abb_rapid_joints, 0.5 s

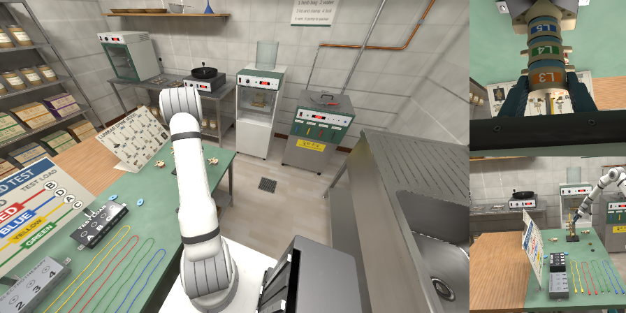R joints 54 39 96 56 35 -99, 522 -462 175, 59 0 -81, -1 100 0, 46. Torso joints 520. Base. Head -68 43. Camera -45 73 777, 28 -68 -68, -93 -38 0
MoveAbsJ [54.5,39.4,96.2,56.1,35.3,-99.4], vmax, fine, tool0;
g_MoveTo 46.3;
Set_torso [519.6];
Set_base [0.0,0.0,0.0];
Set_head [-67.8,42.6];

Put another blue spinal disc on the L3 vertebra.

MoveAbsJ [54.6,39.4,96.4,56.2,35.3,-99.6], vmax, fine, tool0;
g_MoveTo 61.3;
Set_base [0.1,0.0,0.0];
